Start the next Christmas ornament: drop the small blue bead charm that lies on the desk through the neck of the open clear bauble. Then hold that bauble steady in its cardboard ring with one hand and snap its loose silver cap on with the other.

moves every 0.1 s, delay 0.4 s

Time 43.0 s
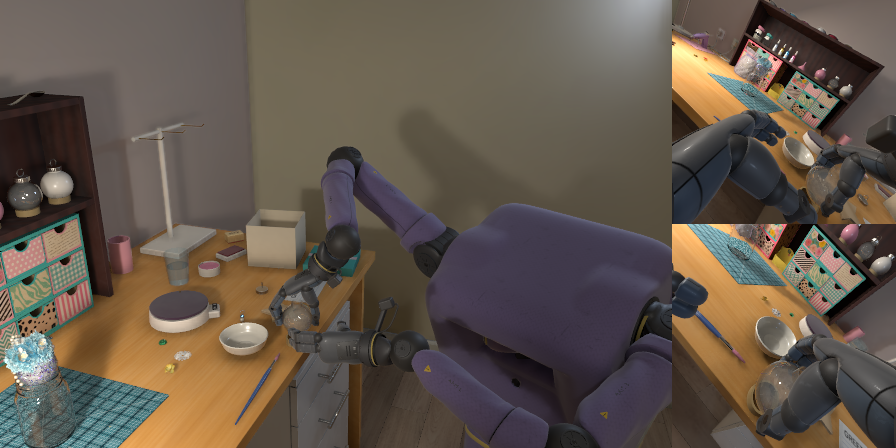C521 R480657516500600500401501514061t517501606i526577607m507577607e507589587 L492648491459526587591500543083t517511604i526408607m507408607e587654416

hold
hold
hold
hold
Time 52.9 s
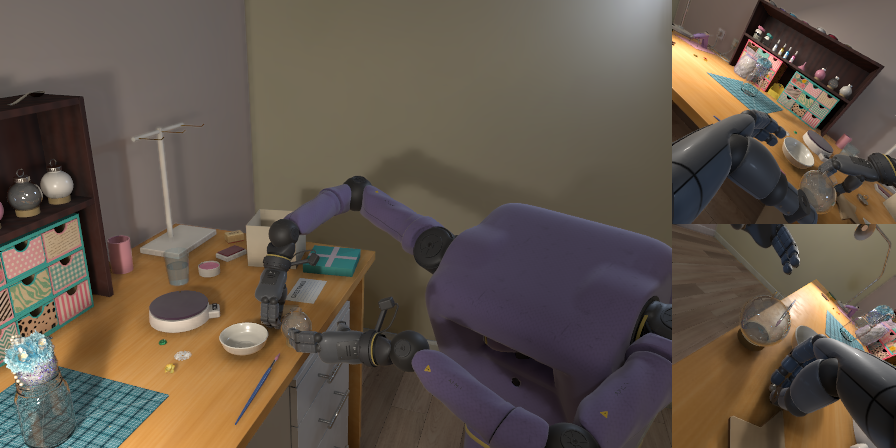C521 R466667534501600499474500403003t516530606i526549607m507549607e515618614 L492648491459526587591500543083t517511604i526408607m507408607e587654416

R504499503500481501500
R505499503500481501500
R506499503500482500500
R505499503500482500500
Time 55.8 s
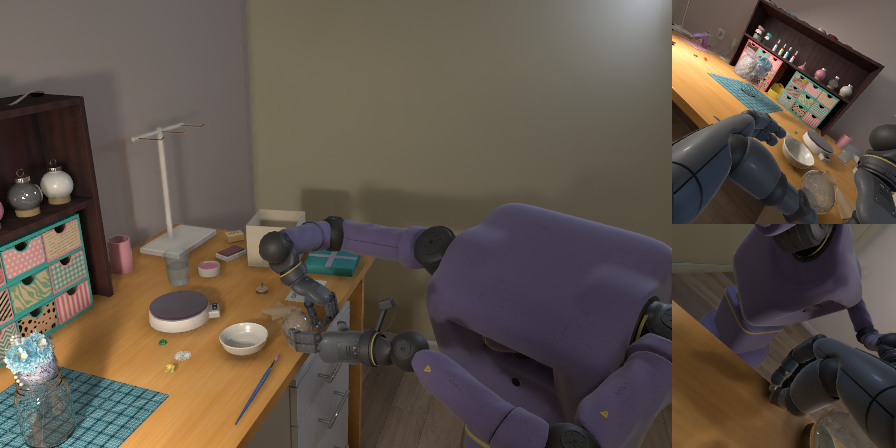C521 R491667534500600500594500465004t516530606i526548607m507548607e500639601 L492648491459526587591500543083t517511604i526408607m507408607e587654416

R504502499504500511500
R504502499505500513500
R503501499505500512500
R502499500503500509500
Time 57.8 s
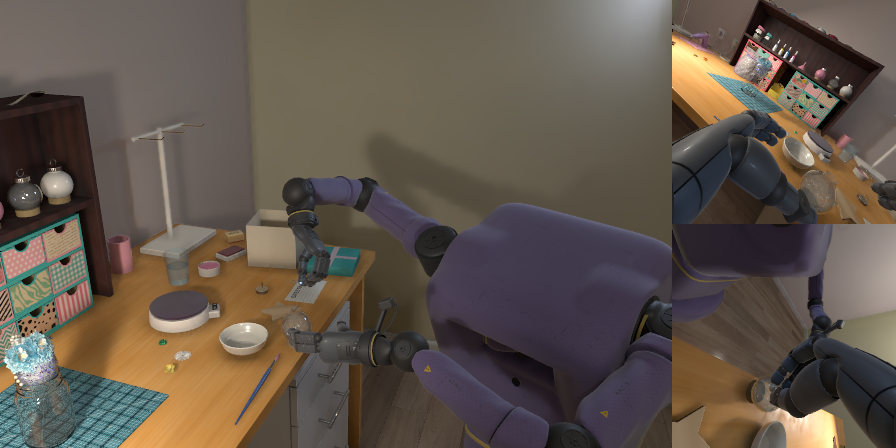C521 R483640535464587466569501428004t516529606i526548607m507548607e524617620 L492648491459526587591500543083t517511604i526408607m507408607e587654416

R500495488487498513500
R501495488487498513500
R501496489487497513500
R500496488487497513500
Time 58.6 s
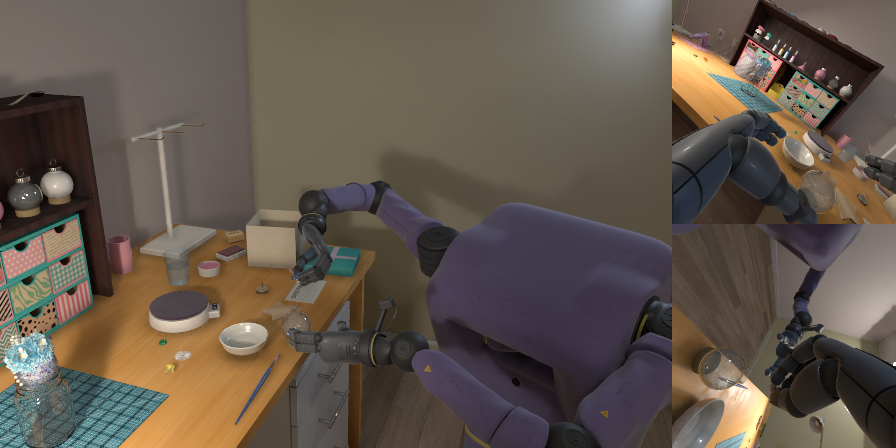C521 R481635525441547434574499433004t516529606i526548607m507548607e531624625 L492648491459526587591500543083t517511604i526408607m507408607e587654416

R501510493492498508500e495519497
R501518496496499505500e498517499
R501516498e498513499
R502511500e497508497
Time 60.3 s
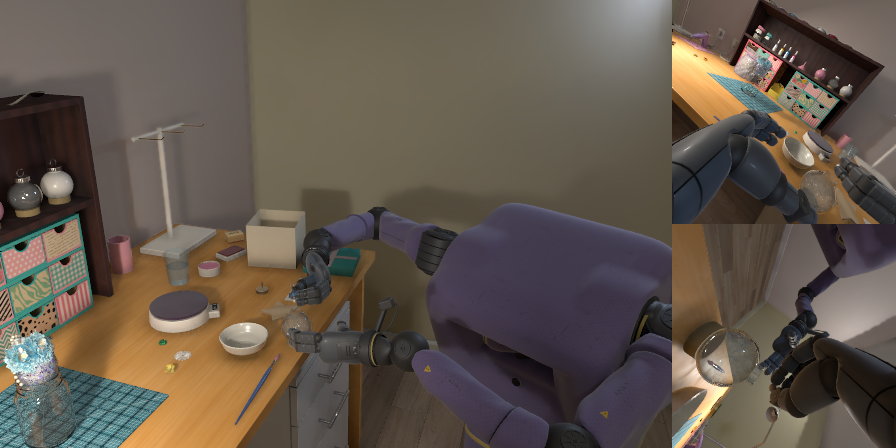C521 R481644519435512425575497434004t516529606i526548607m507548607e534645626 L492648491459526587591500542083t517511604i526408607m507408607e587654416

hold
hold
hold
hold
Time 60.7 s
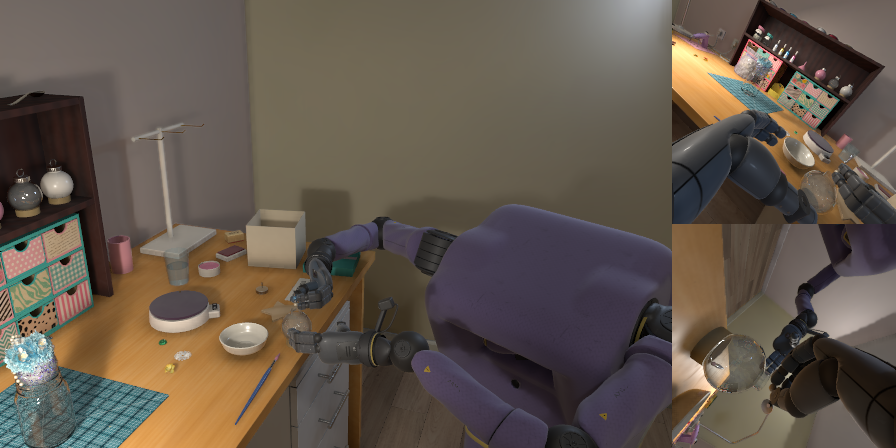C521 R481646520433507426574495433004t516529606i526548607m507548607e536649626 L492648491459526587591500543083t517511604i526408607m507408607e587655416

Rt500501500 Lt500497501i500502500m500501500
Rt501500500i500501500 Lt500490503i500508502m500504501
Rt500498500i500502500m500502500e497505497 Lt500496501i500503500m500502500
Rt500496500i500505500m500505500 Lt500488503i500510501m500505501
Rt500490500i500511500m500511500 Lt500504499i500499499m500499499
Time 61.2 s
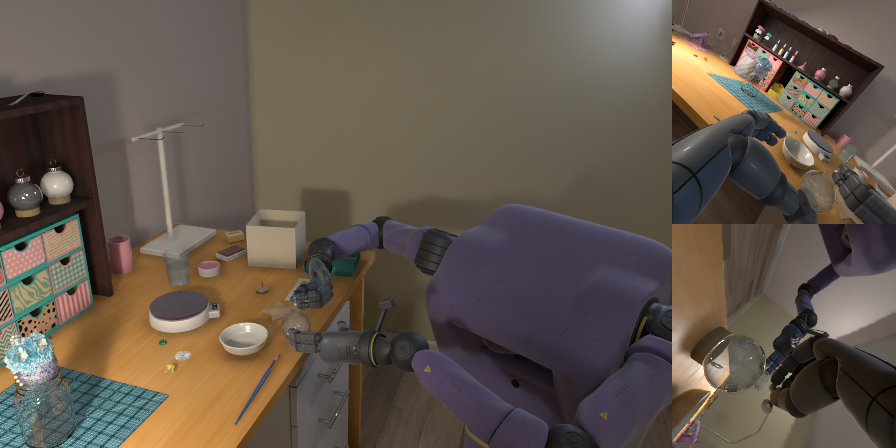C521 R481646520433507426574495433004t516529606i526548607m507548607e536649626 L492648491459526587591500543083t517511604i526408607m507408607e587655416

Rt500492500
Rt500495500
hold
hold
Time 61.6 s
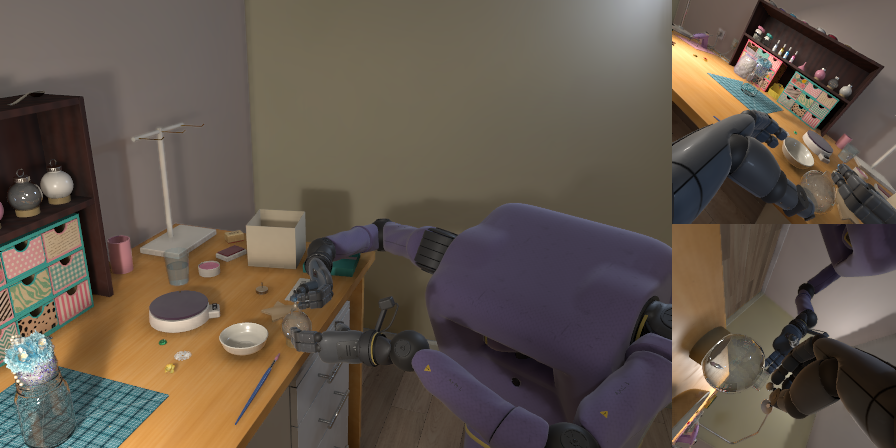C521 R481646520433507426574495433010t516526606i526552607m507552607e536650625 L492648491459526587591500542072t517502607i526414607m507414607e587654416

hold
hold
R501497500
hold
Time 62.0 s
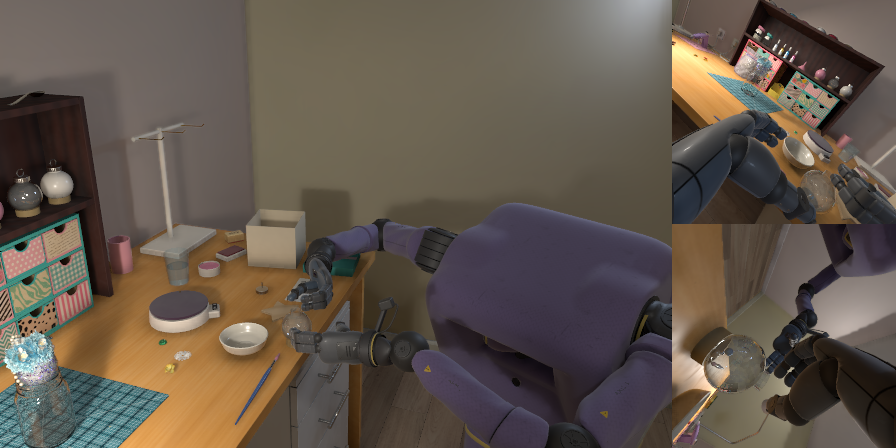C521 R481646520433507426574495433025t516520606i526560607m507560607e536650625 L492648491459526587591500543082t517509605i526411606m507411606e587654416

R501496500
R501492500501500499500
R501485500504500497500
R500479500507500493500
R497476501509502490500
R495480502509505488500
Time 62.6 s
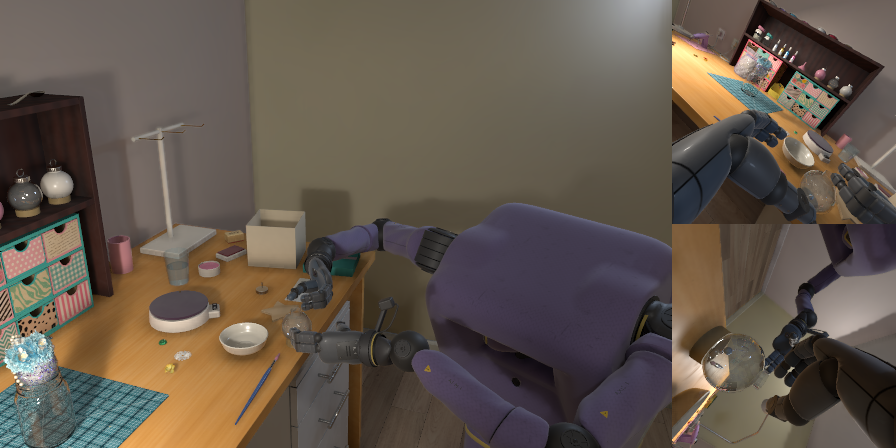C521 R481645520433508426574495433025t516520606i526560607m507560607e535649625 L492648491459526587591500543082t517509605i526411606m507411606e587654416

R493488505509508487500
R491494507508509487500
R490495508508509487500
R489495508508509486500e491481495
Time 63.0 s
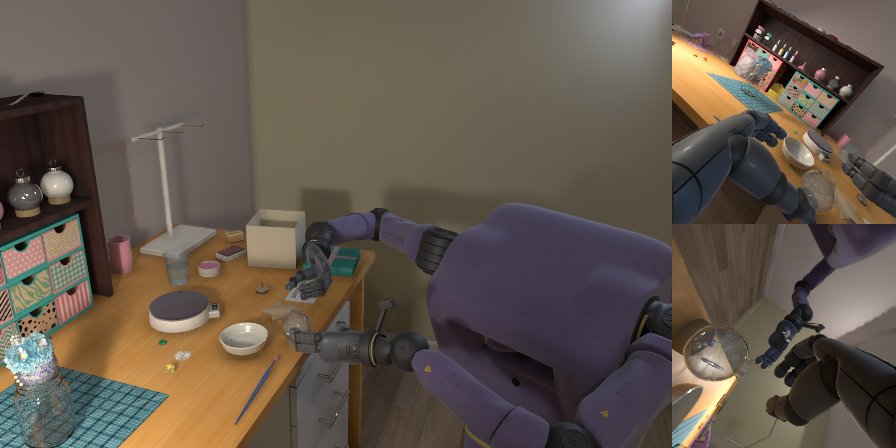C521 R480637520434524429572494431025t516520606i526560607m507560607e531638625 L492648491459526587591500542082t517509605i526411606m507411606e587654416

R489495508508509486500e490482494
R490496508509509487500e487488492
R490495508509510487500e485494492
R490495508508510487500e483496490
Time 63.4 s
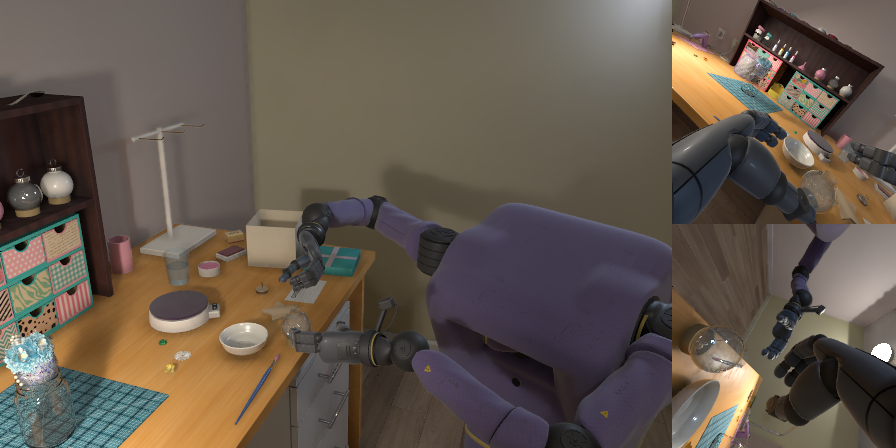C521 R475636524432546443560490421025t516520606i526560607m507560607e529630625 L492648491459526587591500543082t517509605i526411606m507411606e587654416

R489496508508509487500e482497489
R489497507509509486500 L500501502
R490496507508510487500 L499502506e496501505
R490496509507511488500 L496506514500499501500e493499510
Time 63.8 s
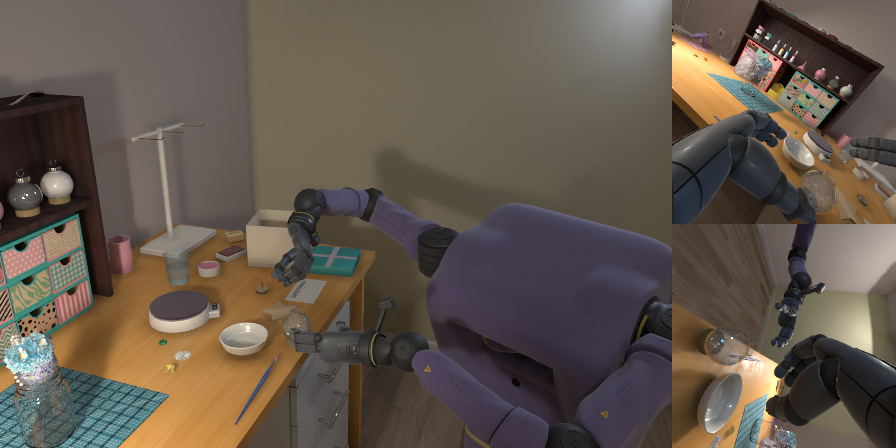C521 R470635528437566460546491412025t516520606i526560607m507560607e524626622 L492648491459526587591500543082t517509605i526411606m507411606e587654416

R491497511506512488500 L492511522500498501500e489498517
R492497512504514488500 L489516528500498500500e485498523
R493498513502515490500 L487518532500498500500e484497528
R495499513501516492500 L488515531e485498529
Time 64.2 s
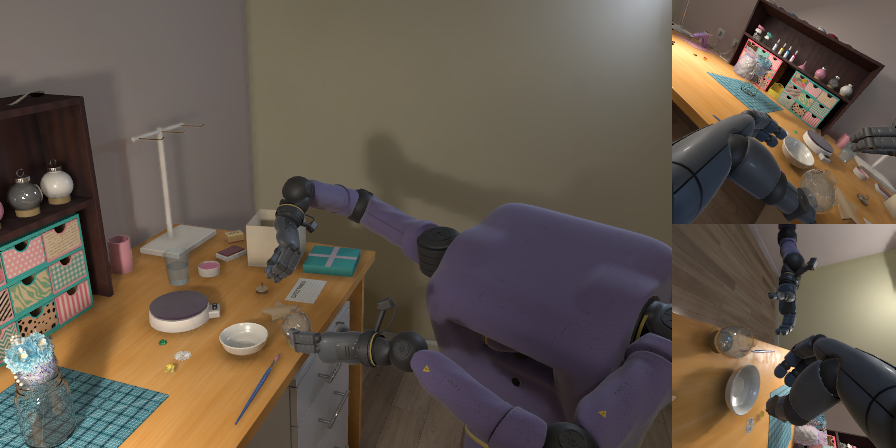C521 R465634532447582478531494405025t516520606i526560607m507560607e516626617 L491649493459526587590500543082t517509605i526411606m507411606e586654418

R497499515500517493500 L490510526500499500500e489502527
R498500514498517494500 L492508519e492505523
R499500515497517495500 L493505516e494503520
R499500515497517496500 L495503514
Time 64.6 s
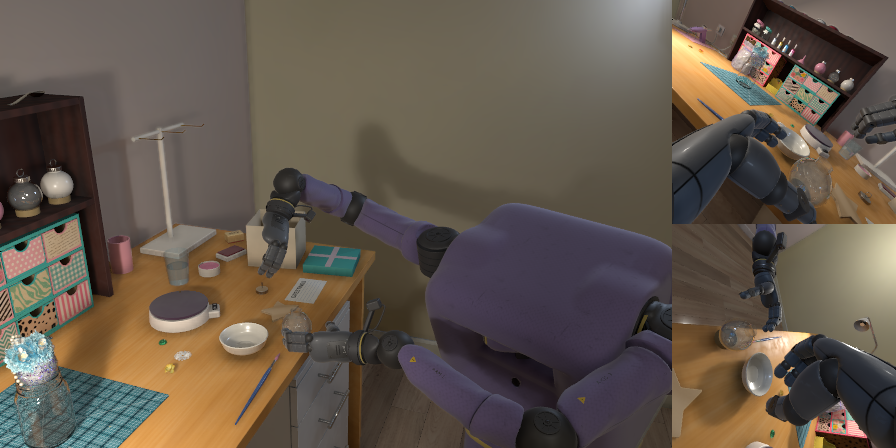C521 R461634538459591492509496400025t516520606i526560607m507560607e514626615 L485657505456526586589500545082t517509605i526411606m507411606e579653430

R499500516497517496500 L497501511
R499500515497517496500 L498500506
R499500515497517496500
R499500515497517496500
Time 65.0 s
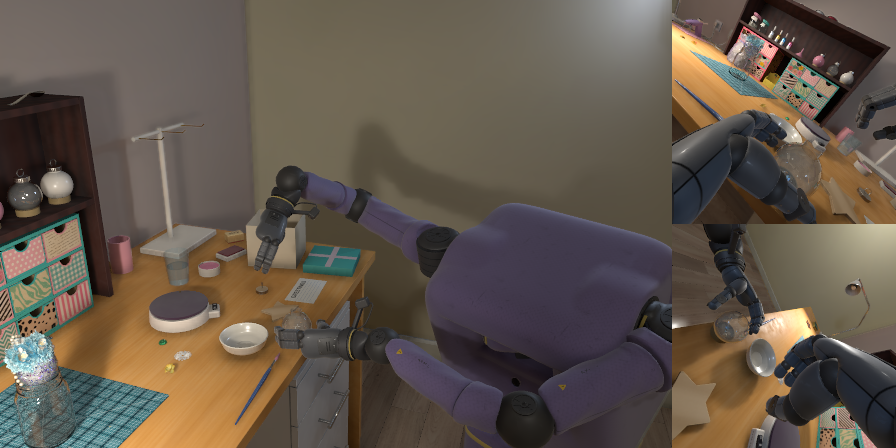C521 R460635544466594500482493402025t516520606i526560607m507560607e520624619 L481660514456526586589500546082t517509605i526411606m507411606e576655438

R499500515497518496500
R499500516497518496500
R499500516497517496500
R499500516497517495500
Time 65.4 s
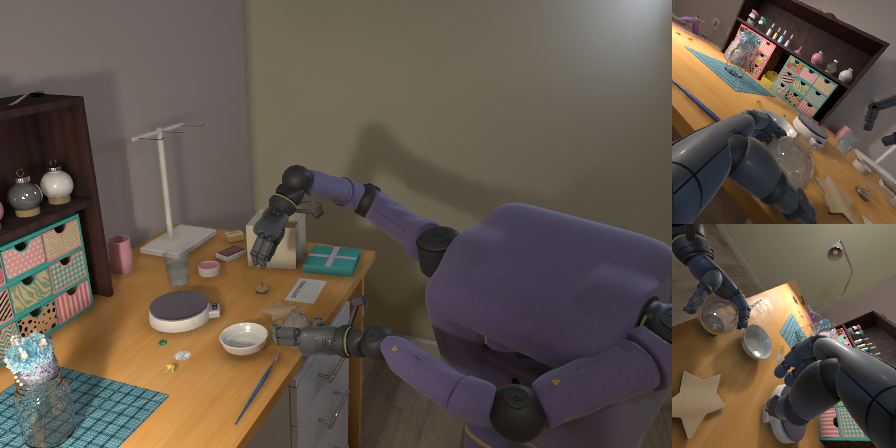C521 R459636551473596503456490411025t516520606i526560607m507560607e526622622 L480661516456526586589500546082t517509605i526411606m507411606e576655440

R499500515497517495500
R499500515497518496500
R499500516497518496500
R499500516497517496500
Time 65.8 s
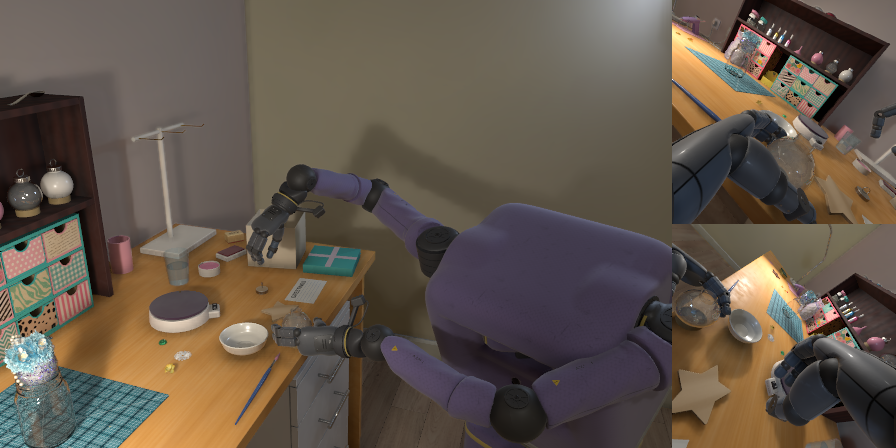C521 R458637558480598505433490426025t516520606i526560607m507560607e530619624 L480661516456526586589500546082t517509605i526411606m507411606e576655440

R499501516498517496500
R499501516497517496500
R499500516497517496500
R499505516497517495500
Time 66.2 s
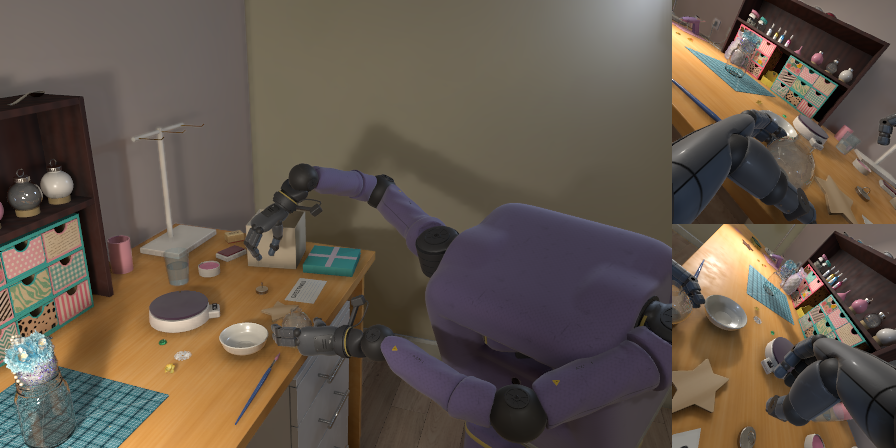C521 R457637565488599505415492448025t516520606i526560607m507560607e534617625 L480661516456526586589500546082t517509605i526411606m507411606e576655440

R499514515497517496500
R499524512498514497500
R500531506499508498500e500503501
R501530502e499505501
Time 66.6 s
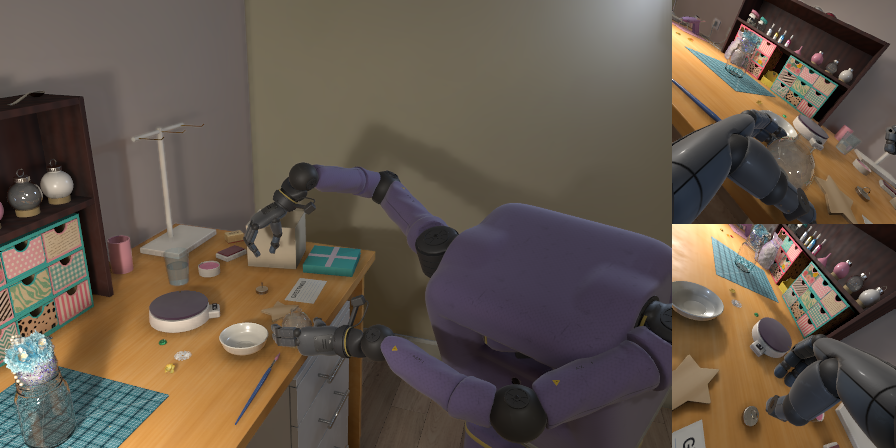C521 R456638572496600502404496472025t516520606i526560607m507560607e536614625 L480661516456526586589500546082t517509605i526411606m507411606e576655440

R502520500
R502510500
hold
hold
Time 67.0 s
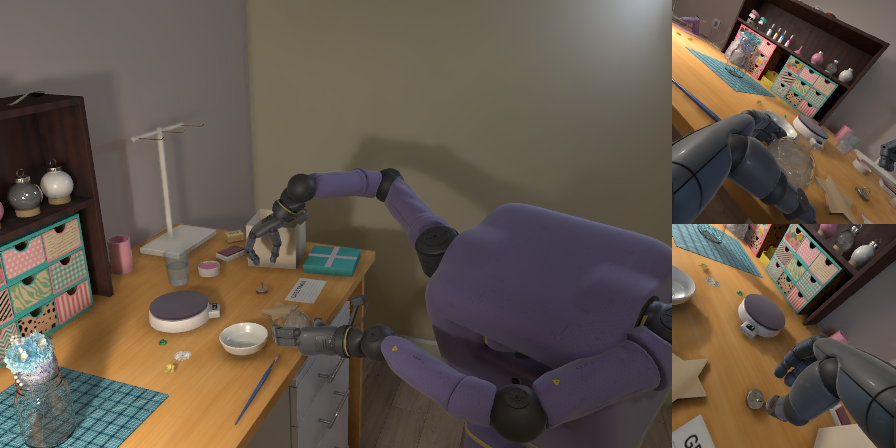C521 R456650576500600500401500489025t516520606i526560607m507560607e538614626 L480661516456526586589500546082t517509605i526411606m507411606e576655440

R501498500
hold
hold
R501499500500502500500t500503500i500498500m500498500 L501499501t500494501i500505500m500505500
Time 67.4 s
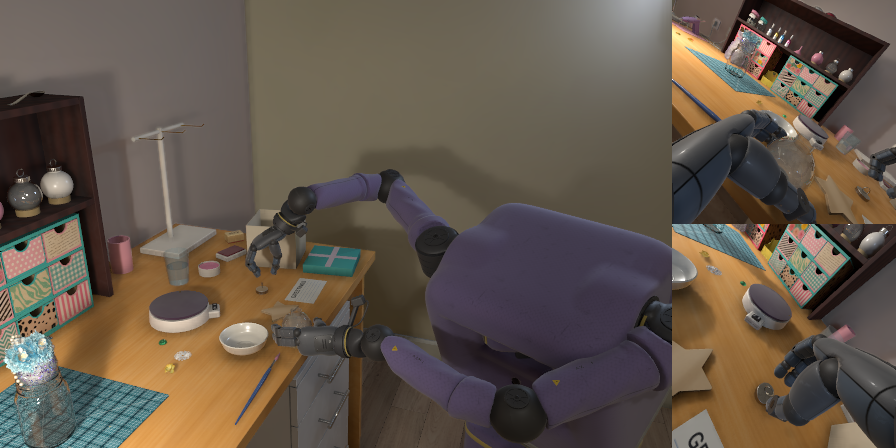C521 R456655576500600500401500489025t516520606i526560607m507560607e539614626 L480661516456526586589500546082t517509605i526411606m507411606e576655440

R500501500500504500500t501506499i500497499m500498499
R498503500500507500500t500504500i500496500m500496500 Lt500494500i500505500m500505500
R496504501500509500500t500504499i500497499m500499499 Lt500496500i500505500m500505500
R496505501500511500500t500499500i500501500m500501500 Lt500496500i500505500m500505500
R496506501500511500500t500499500i500499500m500499500 Lt500496500i500505500m500505500
R498508500500508500500t500499500 Lt500496500i500505500m500505500
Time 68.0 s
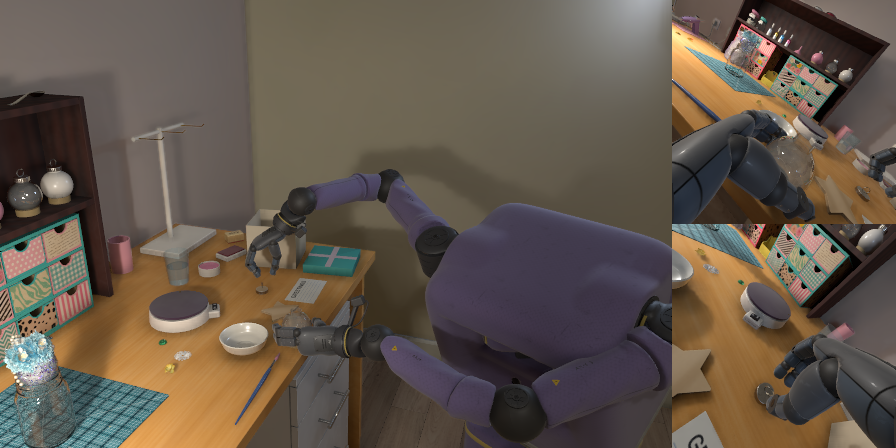C521 R455656576500600500400500493019t517523606i526558606m507558606e538614626 L480661517456526586589500546073t517503606i526415606m507415606e576655441

R500509500500505500500 Lt500496500i500505500m500505500
R501509500 Lt500501500i500500501m500505500
R501509500 Li500499500m500505500
R501506500 Lt500496500i500502500m500501500
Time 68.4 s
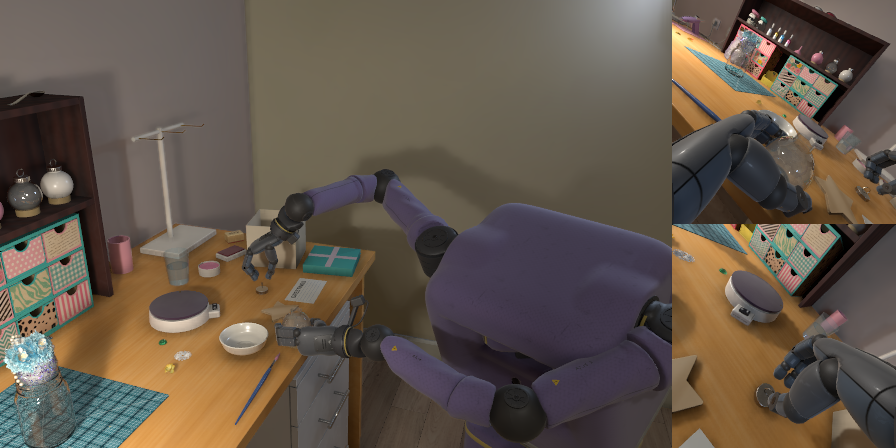C521 R453659577500600500400500509017t517524605i526557606m507557606e534614625 L480661517456526586589500546062t517499606i526421606m507421606e576655441

R501503499 Lt500490501i500504500m500502500
R501501500 Lt500488501i500506500m500503500
Lt501490501
Lt501491500m500504500
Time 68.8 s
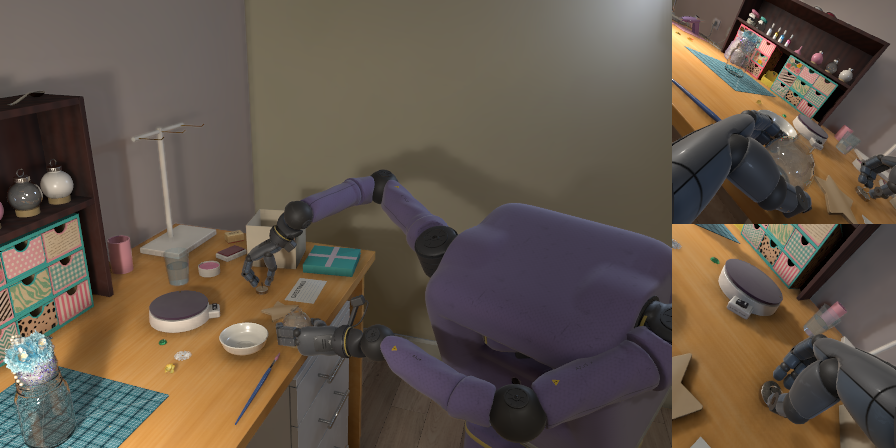C521 R453664577501600500401501512016t517524605i526556606m507556606e534614624 L480661517456526586589500546062t517500606i526423607m507423607e576655441

hold
hold
hold
Rt500504500i500496500m500496500
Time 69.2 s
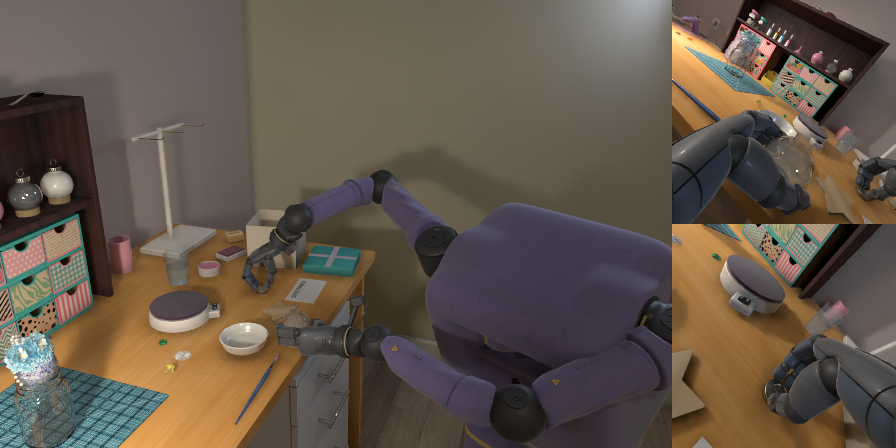C521 R453665577501600500401501512016t517524605i526556606m507556606e534614624 L480661517456526586589500546059t517497606i526423607m507423607e576655441

hold
Rt500504500i500495500m500495500
Rt500504500i500495500m500495500
Rt500504500i500495500m500495500
Rt500504500i500495500m500495500
Rt500504500i500495500m500495500
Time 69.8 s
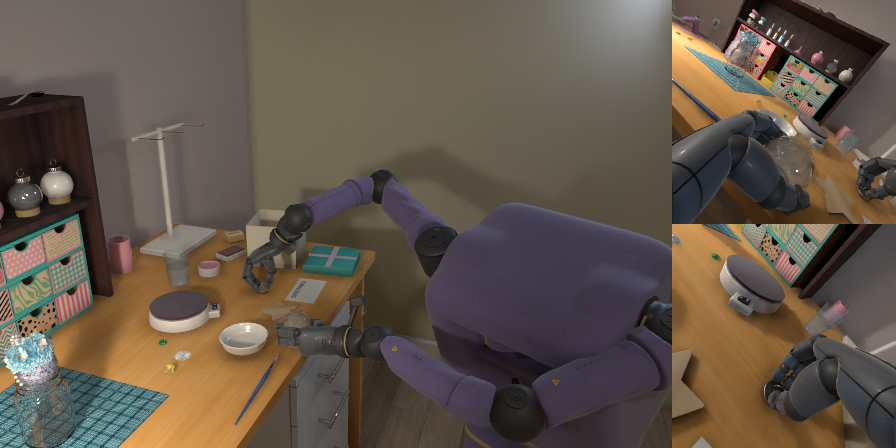C521 R453665577501600500401501512009t517528605i526552606m507552606e534614624 L480661517456526586589500546059t517497606i526423607m507423607e576655441

Rt500504500i500497500m500497500
Rt500503499i500499499m500500499
hold
hold
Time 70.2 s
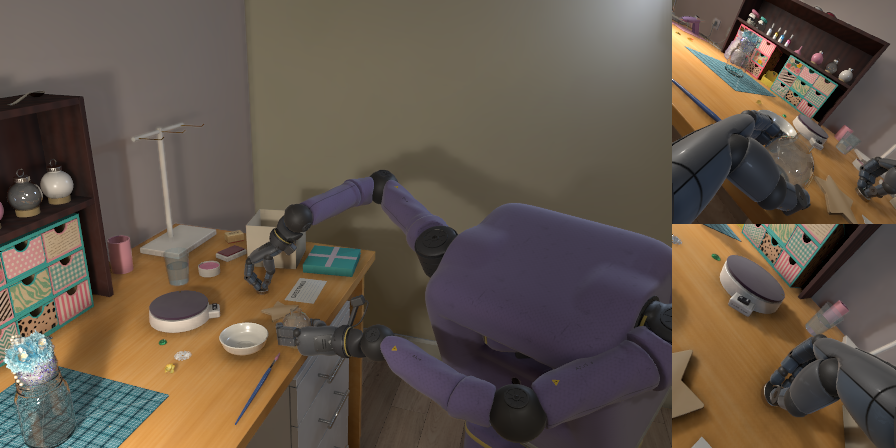C521 R453665577500600500401501512000t517531606i526546607m507546607e534614624 L480661517456526586589500546059t517497606i526423607m507423607e576655441

Rt500504499i500496499m500497500
hold
hold
hold
hold
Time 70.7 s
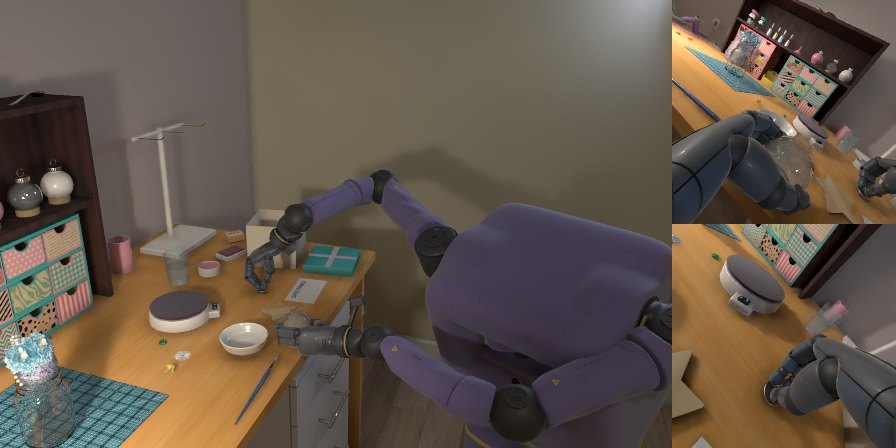C521 R453665577501600500401501512000t517532605i526546606m507546606e534614624 L480661517456526586589500546059t517497606i526423607m507423607e576655441

R501500500
hold
R502501500
R502502500
hold
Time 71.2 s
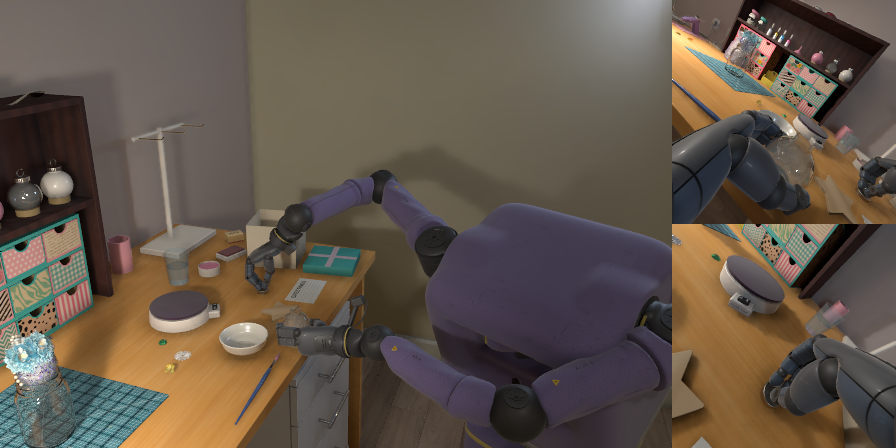C521 R453665577500600500401500512000t517531606i526545607m507545607e534614624 L480661517456526586589500546059t517497606i526423607m507423607e576655441

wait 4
R501497500
R501491500
R502477499
R503465499500499501500e497502499 L502498500
R504457495500497501500
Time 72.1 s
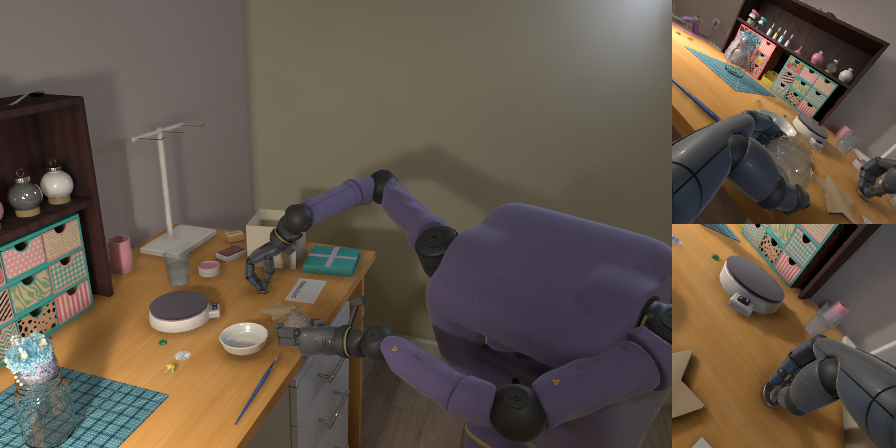C521 R453665577500600500401500512000t517531606i526545607m507545607e534614624 L480661517456526586589500546059t517497606i526423607m507423607e576655441

R506455488500493500500
R510462479500488500500
R513474472500484500500
R515485469500483500500
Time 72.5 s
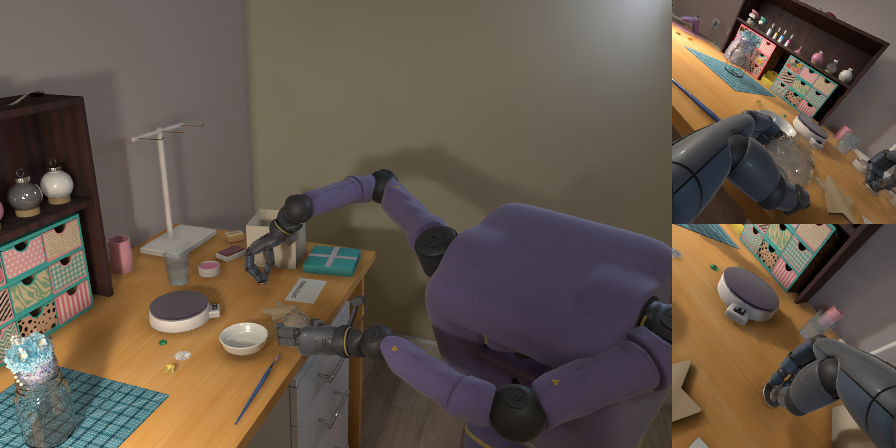C521 R453654576500600500401500511000t517531606i526545607m507545607e534614624 L480661517456526586589500546059t517497606i526423607m507423607e576655441

R515492468500482500500
R515494468500482500500
R515494469500483501500
R515495468500482501500
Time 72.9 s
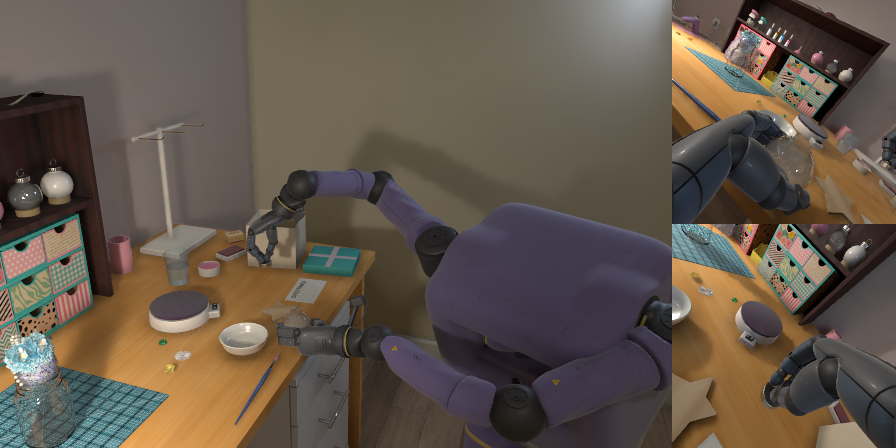C521 R457640566500600500400500491000t517531606i526545607m507545607e530615623 L480661517456526586589500546059t517497606i526423607m507423607e576655441

R515495468500482500500
R515495468500482500500
R515495469499483500500
R515495469499483500500
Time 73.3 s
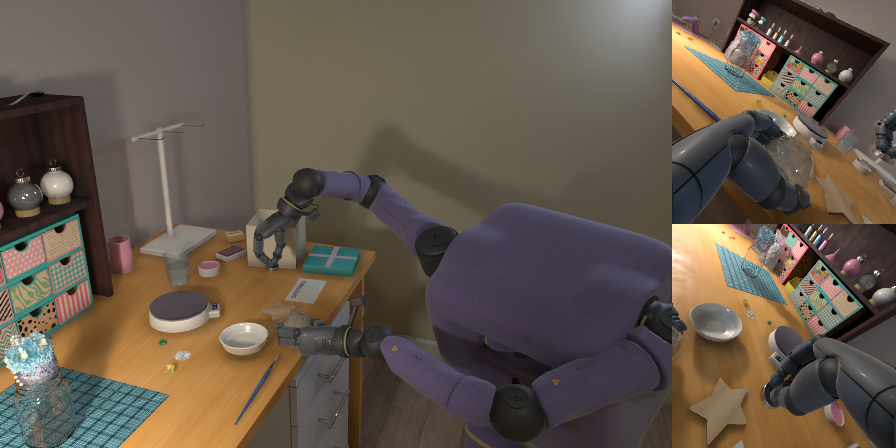C521 R464638552500600500406500465000t517531606i526545607m507545607e524618620 L480661517456526586589500546059t517497606i526423607m507423607e576655441

R515495469500482500500
R515496468500482500500
R515496469500483500500
R514495470500483500500
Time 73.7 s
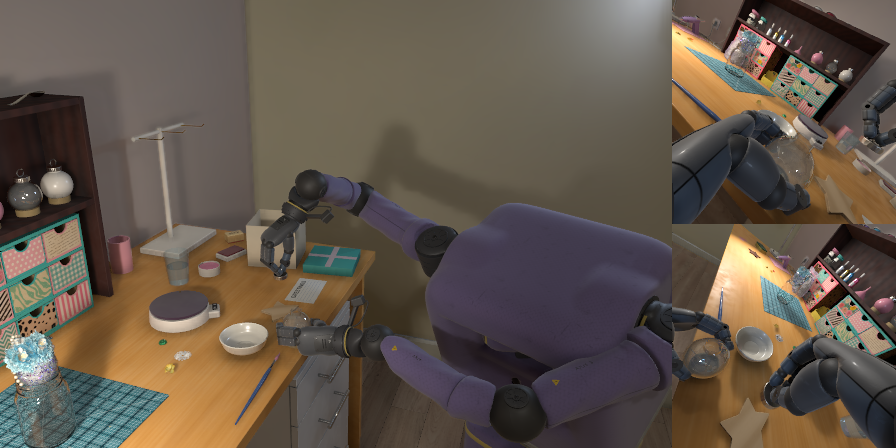C521 R470637538500600500419500441000t517531606i526545607m507545607e514623615 L480661517456526586589500546059t517497606i526423607m507423607e576655441

R513497472500485500500
R510506480500489500500
R506514490500494500500
R503514497
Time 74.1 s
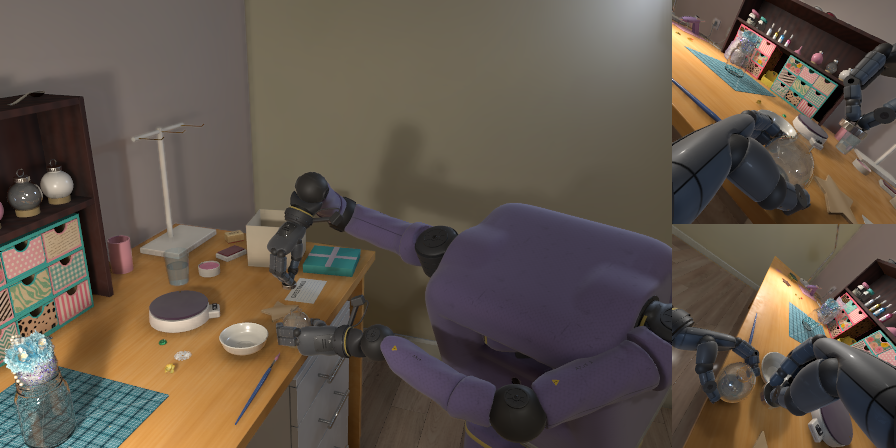C521 R476636524500600500438500421000t517531606i526545607m507545607e501632603 L480661517456526586589500546059t517497606i526423607m507423607e576655441

R502510499
R502505500
hold
hold
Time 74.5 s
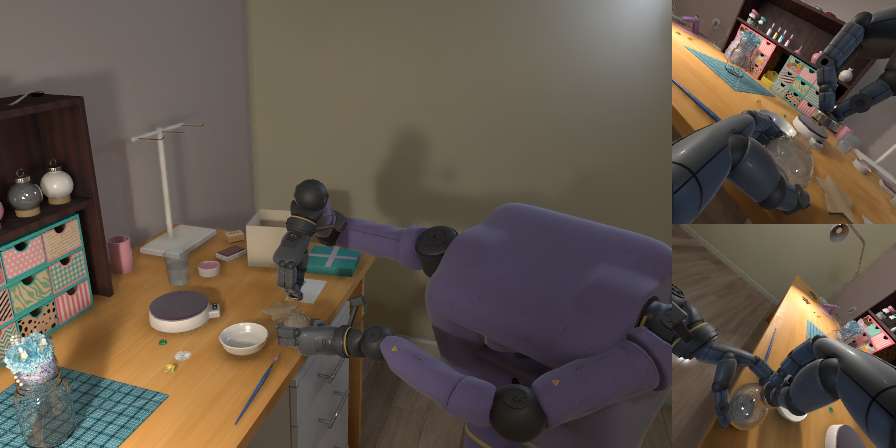C521 R479640517500600500450500413000t517531606i526545607m507545607e499635600 L480661517456526586589500546059t517497606i526423607m507423607e576655441

R501498500
hold
hold
R501499499502499500500
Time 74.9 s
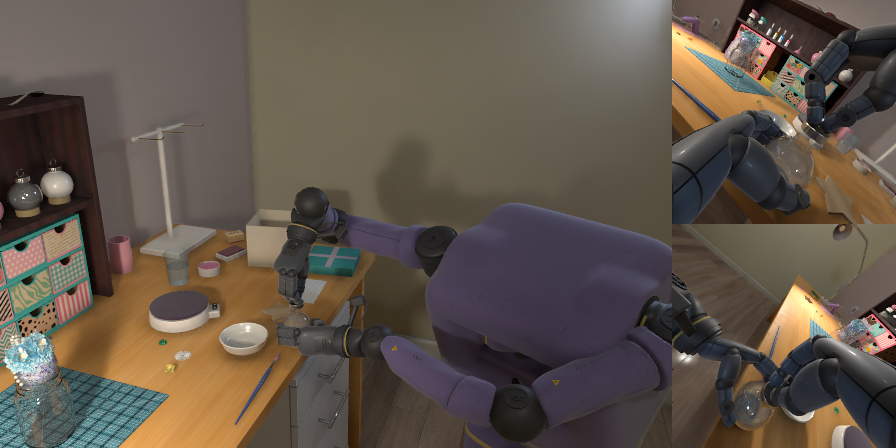C521 R479642517500600500450500413000t517531606i526545607m507545607e500634601 L480661517456526586589500546059t517497606i526423607m507423607e576655441

R500500497504499498500e491505488
R498502496506500497500
R498502495508500496500
R499502496507500497500
R500502498504500498500
R501501500
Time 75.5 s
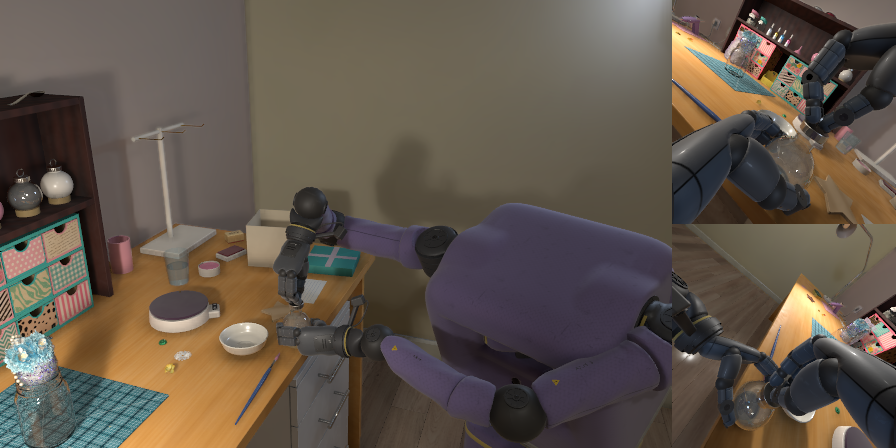C521 R478643516503600504451505413000t517531606i526545607m507545607e497636597 L480661517456526586589500546059t517497606i526423607m507423607e576655441

R502501501
R503501502t501504499m500499499
R503500503
R502499503498500501500
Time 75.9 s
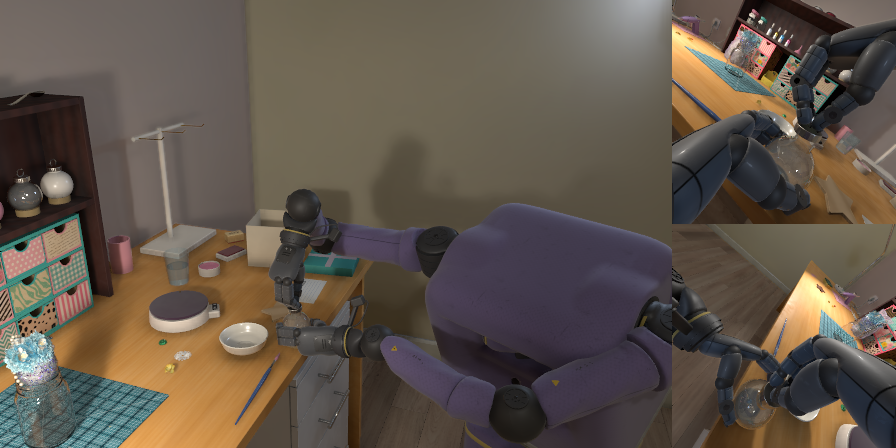C521 R477644515507599512451514414000t517531606i526545607m507545607e494637592 L480661517456526586589500546059t517497606i526423607m507423607e576655441

R502498502496500502500
R503498503493500504500
R503499503491501505500
R502499503492501505500
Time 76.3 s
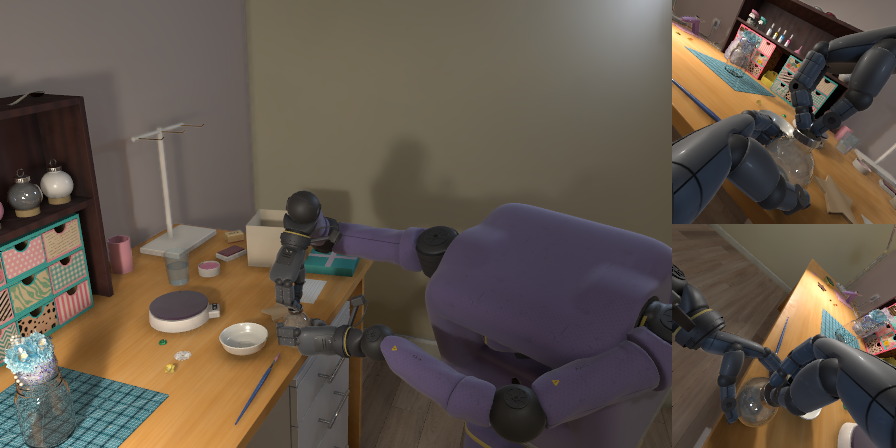C521 R478645516507599512451514414000t517531606i526545607m507545607e496637594 L480661517456526586589500546059t517497606i526423607m507423607e576655441

R502499502494500504500
R502500500
R501501499499500500500
R500500498
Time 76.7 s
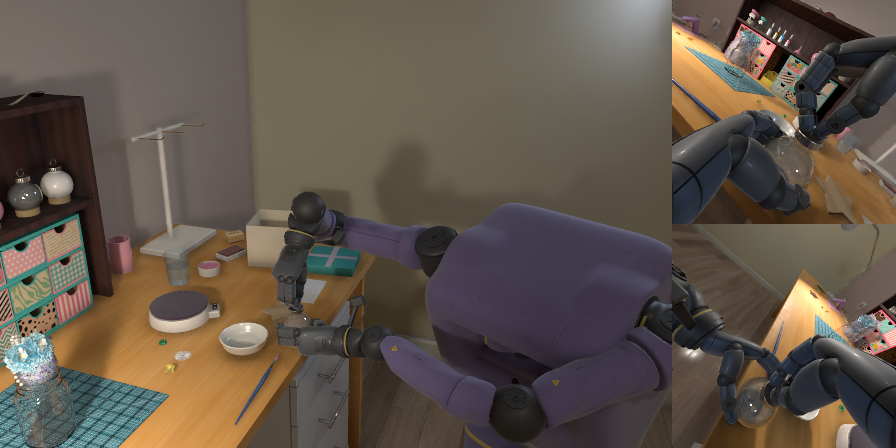C521 R478645517501600501450502413000t517531606i526545607m507545607e502633603 L480661517456526586589500546059t517497606i526423607m507423607e576655441

hold
hold
hold
hold
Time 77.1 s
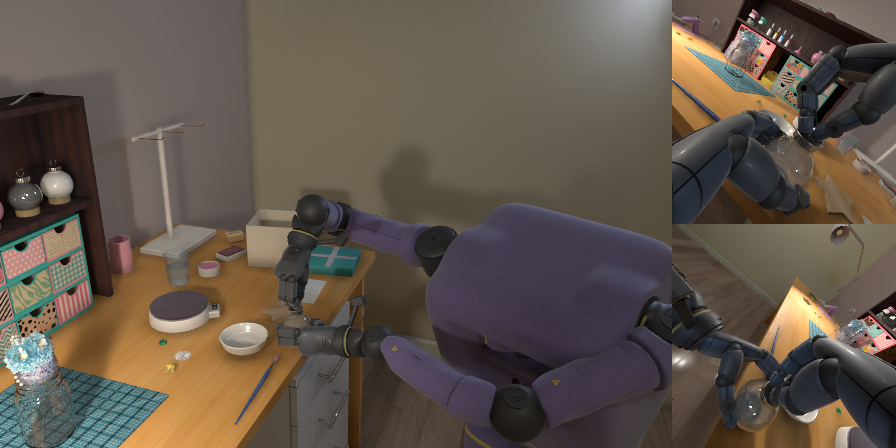C521 R478646517499600497450497413000t517531606i526545607m507545607e504631605 L480661517456526586589500546059t517497606i526423607m507423607e576655441

R501500500t501508498i500495498m500497499
R501502501t501512496i500492496m500496498
R502504501t501513495
R502507500t501513495i500492496m500495498
R501508500
R501510500i500491496
